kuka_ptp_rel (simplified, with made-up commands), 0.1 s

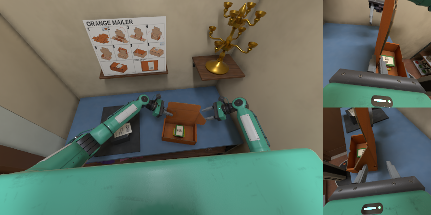R joints 2 31 3 94 78 -86 -79, 505 -319 1022, 16 73 -67, 98 -20 1, 57. L joints 35 12 -55 70 96 -61 -80, 538 -106 1014, -21 -86 -47, -97 23 0, 8. Torso joints 924. Base. Head -5 56. Camera 126 -8 1703, 56 -5 -83, -8 -100 0

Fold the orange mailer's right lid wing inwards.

R: PTP_REL {A1 -0.26, A2 -0.89, A3 -0.05, A4 0.17, A5 0.84, A6 0.30, A7 -0.20}
R: GRIP(57.6)
L: GRIP(0.0)
